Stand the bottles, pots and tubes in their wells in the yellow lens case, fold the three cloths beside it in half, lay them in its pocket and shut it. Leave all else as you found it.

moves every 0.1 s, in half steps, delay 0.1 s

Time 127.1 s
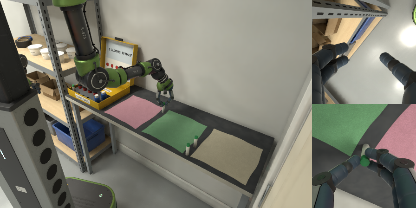C534 R516665504500600500400500493006t500486646i512509647m488510647e440595441 L331661508503588548494548412050t500534645i512468647m488468647e323583414

Rt500507497i500497498m500496498
Rt500506498i500499499m500497499
Ri500497499
Rm500496498
Ri500496498
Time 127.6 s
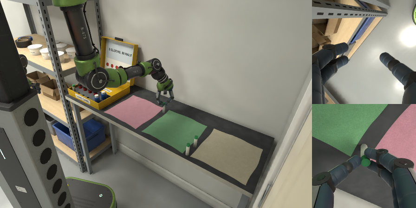C534 R516665504500600500400500493005t500488645i512509647m488511647e440595441 L331661508503588548494548412050t500534645i512468647m488468647e323583414

hold
hold
hold
R500496500
R500490500t500505498m500495498
R500482500
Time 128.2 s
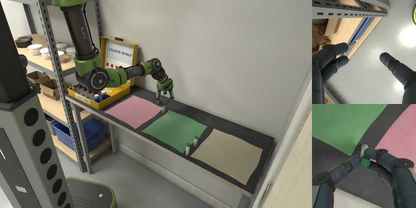C534 R516665504500600500400500493005t500488645i512509646m488510646e440595441 L331661508503588548494548412050t500534645i512468647m488468647e323583414

R498472499
R498462499
R498452499
R499444497i500496498
R498438499t500505498
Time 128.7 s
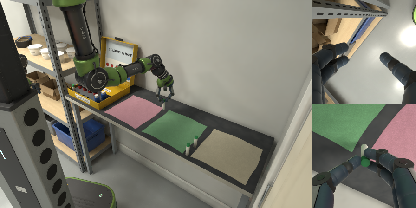C534 R516658504500600500400500493005t500488645i512509646m488510646e439595440 L331661508503588548494548412050t500534645i512468647m488468647e323583414

R494436499
R486440502500498500500m500494498
R471446506500494500500
R456456511499492502500
R434466518499488502500
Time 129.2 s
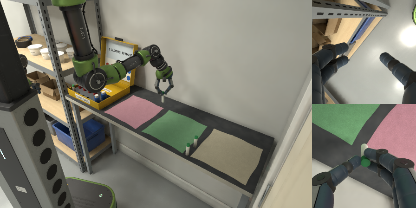C534 R514646504500600500400500491004t500488645i512509646m488510646e438595439 L331661508503588548494548412050t500534645i512468647m488468647e323583414

R417476524499486502500
R396484530500482500500
R382492532500480500500
R373496537502478501500
R371498538501478503500
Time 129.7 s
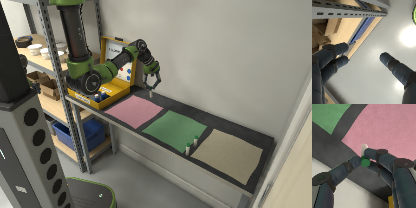C534 R495642510500600500402500480004t500488645i512509646m488510646e434595434 L331661508503588548494548412050t500534645i512468647m488468647e323583414

R369500537501478503500
R369500537501478503500
R369500537501478503500
R371500538501478503500
R370498540501478503500
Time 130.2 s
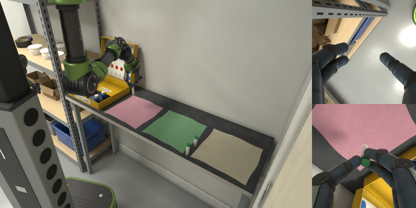C534 R469642517500600500406500465004t500488645i512509646m488510646e432595428 L331661508503588548494548412050t500534645i512468647m488468647e323583414

R368500539501478503500
R368500539500478504500
R368500539500478504500
R370498540501478503500
R368500539499478502500
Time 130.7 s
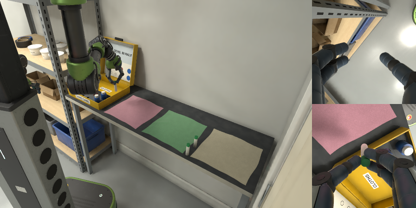C534 R442642525499600500413499451004t500488645i512509646m488510646e434595430 L331661508503588548494548412050t500534645i512468647m488468647e323583414

R368498539501476503500
R369500537498476504500
R369498537501478503500
R370498540501478503500
R371498538501478503500
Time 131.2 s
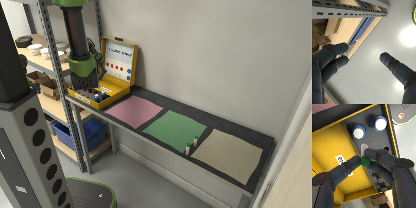C534 R416642533499600500422499438004t500488645i512509646m488510646e432595440 L331661508503588548494548412050t500534645i512468647m488468647e323583414

R371500538499478502500
R379502535499478502500
R387504532499480502500
R405510525501484503500
R425516521501488503500
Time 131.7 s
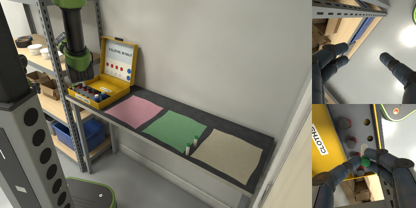C534 R391643540498600499432498427004t500488645i512509646m488510646e424593453 L331661509503588548494548412050t500534645i512468647m488468647e323583414

R448522514501490503500
R465528508
R480534504
R491538500
R498538499
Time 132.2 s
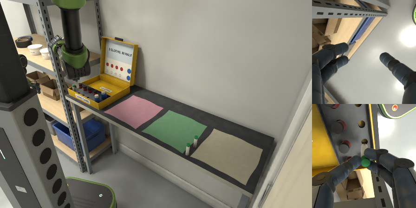C534 R381648543497600499436498423004t500488645i512509646m488510646e419591458 L331661509503588548494548412050t500534645i512468647m488468647e323583414

R501534498
R501530498
R501524498
R501518498
hold
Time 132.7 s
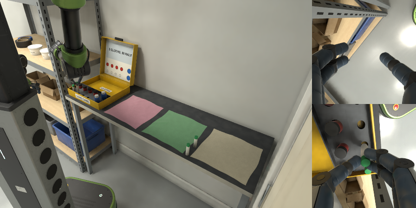C534 R381655543497600499436498423004t500488645i512509646m488510646e419591458 L331661509503588548494548412050t500534645i512468647m488468647e323583414

R501506498
hold
hold
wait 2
R502500496502500501500
R502500496503500503500
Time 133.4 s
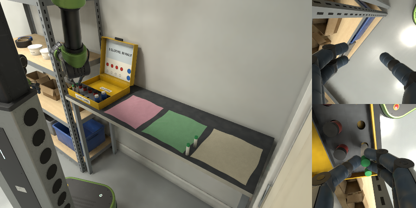C534 R381656543497600499436498423004t500488645i512509646m488510646e419591458 L331661509503588548494548412050t500534645i512468647m488468647e323583414

R502502496
R503506497
R503510497
R502512496
R501514498
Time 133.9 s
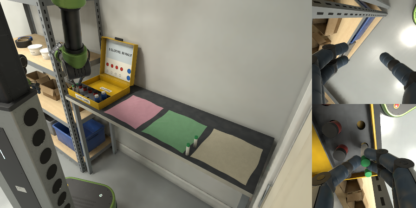C534 R381657543496600500436497423004t500488645i512509646m488510646e419591457 L331661508503588548494548412050t500534645i512468647m488468647e323583414

R501514498
R501514498
R501514498
R501514498i500497499m500493497
R501514498
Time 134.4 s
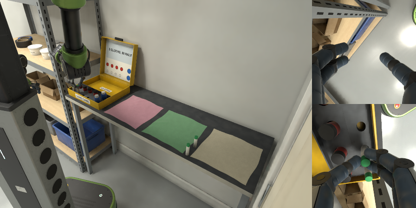C534 R382660543496600500436497423004t500488645i512509646m488510646e419591458 L331661509503588548494548412050t500534645i512468647m488468647e323583414

R501514498
R501512498
R501508498
hold
hold
